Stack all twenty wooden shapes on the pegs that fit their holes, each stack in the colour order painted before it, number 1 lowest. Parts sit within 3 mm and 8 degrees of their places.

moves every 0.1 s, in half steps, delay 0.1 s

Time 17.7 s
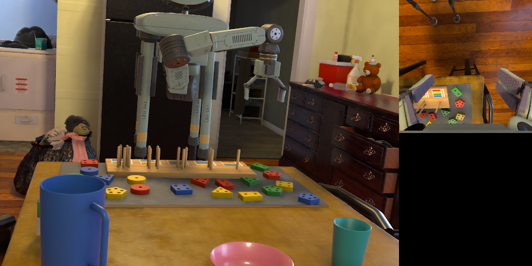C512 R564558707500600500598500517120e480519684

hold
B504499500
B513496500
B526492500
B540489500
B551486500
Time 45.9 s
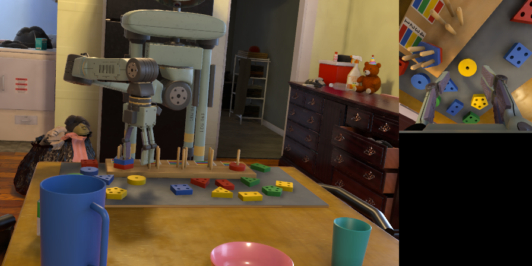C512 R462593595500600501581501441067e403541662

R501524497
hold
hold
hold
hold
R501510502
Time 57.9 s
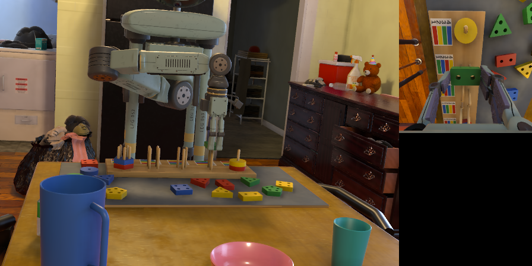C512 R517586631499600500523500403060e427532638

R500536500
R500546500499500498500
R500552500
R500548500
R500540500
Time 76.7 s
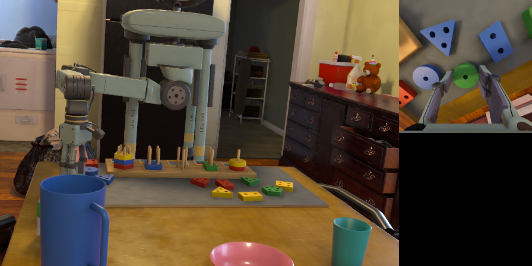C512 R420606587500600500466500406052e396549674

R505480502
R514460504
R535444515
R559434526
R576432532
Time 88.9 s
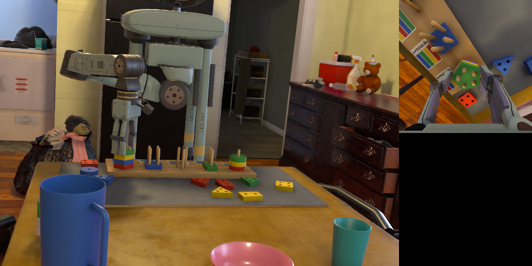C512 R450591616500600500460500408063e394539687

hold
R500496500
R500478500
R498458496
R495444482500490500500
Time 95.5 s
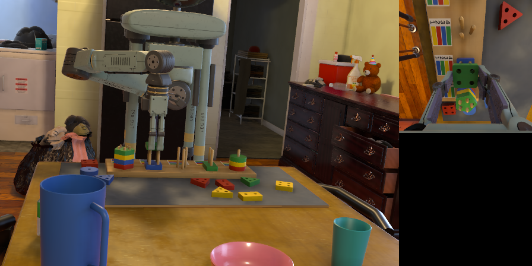C512 R472587621500600500521500402050e399537673

R500540500
R500536500
R500530500
R500520500
R501514502
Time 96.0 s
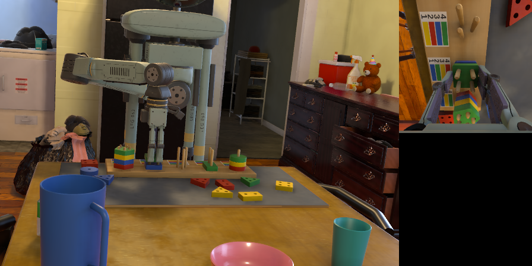C512 R472596621500600501521500402050e398541672

R500506500
hold
hold
hold
R500502500500500500510
hold
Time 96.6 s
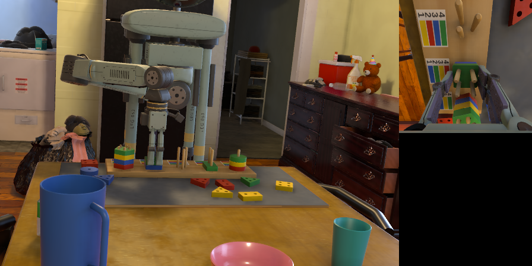C512 R472598621500600500521500402051e398541672

hold
hold
R500486500
R500464500
R492440497
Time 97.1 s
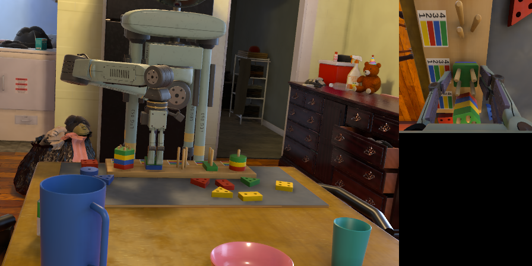C512 R472594621500600500521500402061e398540672

R481424494
R454432486500502500505
R419456475
R397482468500502500500e485488558
R391500465500502500500e488488554
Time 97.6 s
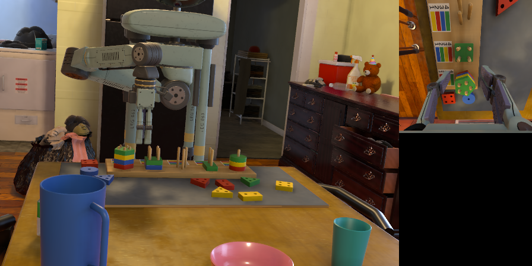C512 R457581616501600500520500402066e396535681

R392520467
R399544467501502502500
R408562472
R421568474498502501500
R438562481498502501500
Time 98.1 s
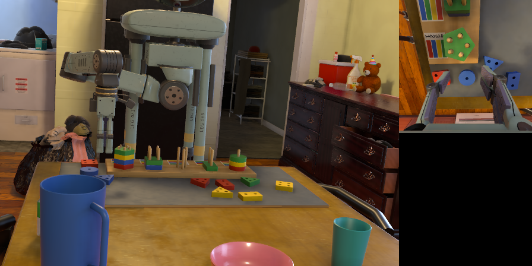C512 R432592608501600501519500402065e393542689

R459552487
R480534492499502503500
R492516497
hold
hold
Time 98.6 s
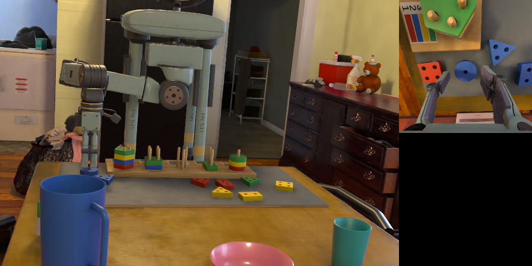C512 R426599606500600500517500402066e392546690

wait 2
R502510499
R502522499
R502528499
R500526500500500500491
R500518500
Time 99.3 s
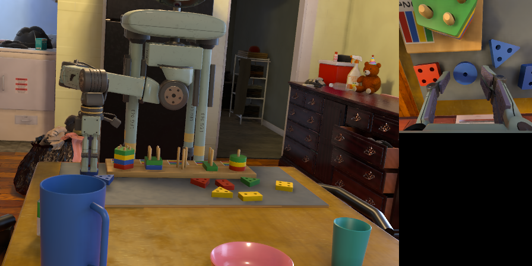C512 R426604606500600500517500402066e392549689

R500512500
hold
hold
R500500500500500500488
hold
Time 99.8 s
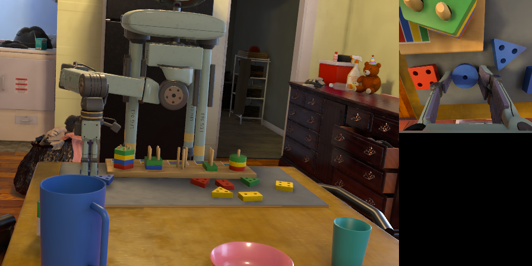C512 R426606606500600500517500402056e392549689

hold
hold
R500496500
R501480502
R504458503
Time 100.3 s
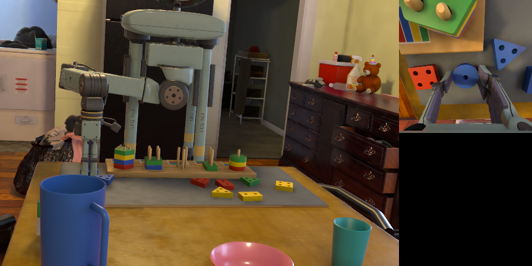C512 R426605606500600500517500402052e392549690

R514432504
R523412506
R541410510
R558416515
R578436520
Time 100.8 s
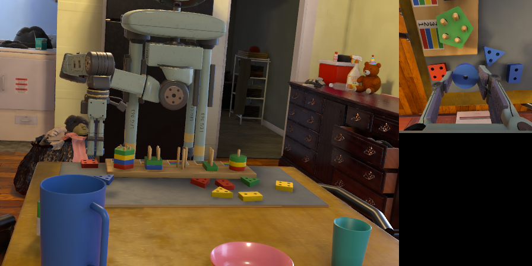C512 R433586608500600500517500402052e394537688

R594460525
R605480528
R605490528
R607498527
R607500527
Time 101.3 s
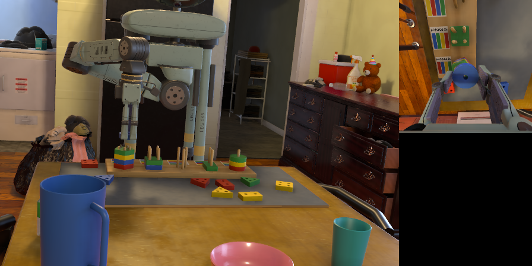C512 R458577615499600500517500402052e399530679

R607502527
R610502528
R605502528e538486435
R605502528e543502423
R610504528e551502417
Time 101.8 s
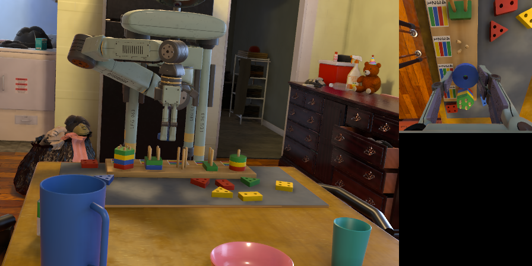C512 R487578622499600500517500402052e409525662

R610504528e562508411
R605504528499500498500e568504419
R607506527e578494425
R606506525e586504423
R606506525e592508426
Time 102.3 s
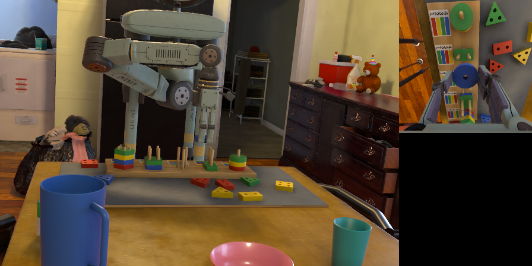C512 R515579630499600500517500402052e429525640

R597510526e591504441
R588510526e587518445
R564514518e564526457
R541516510
R520510503
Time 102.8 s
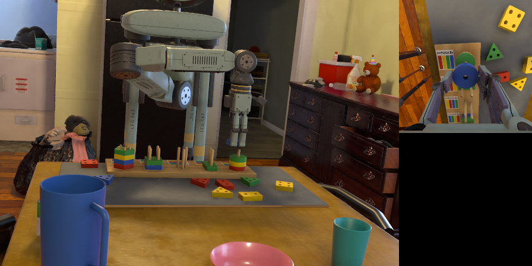C512 R537582635499600500517500402052e449528627

hold
hold
hold
R500504500
R500508500
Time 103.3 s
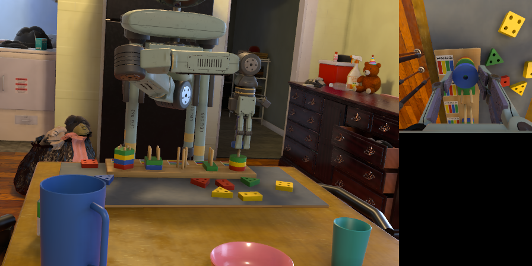C512 R539583636500600500517500402052e449528627

R500514500
R500518500
R500524500
R500528500
R500524500
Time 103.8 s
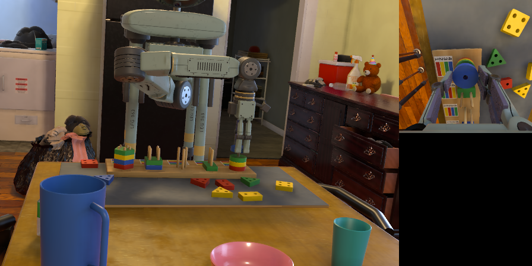C512 R539588636500600500517500402052e449530626

R500514500
R500506500
hold
R500502500
hold
R500502500500500500510
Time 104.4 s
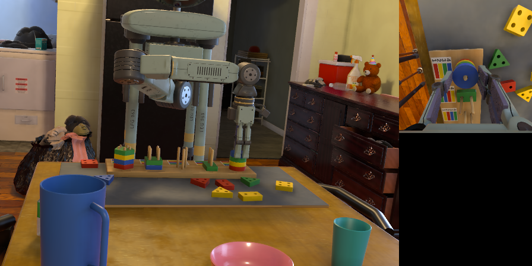C512 R539590636500600500517500402052e449531626

hold
hold
hold
R500496500
R500476500
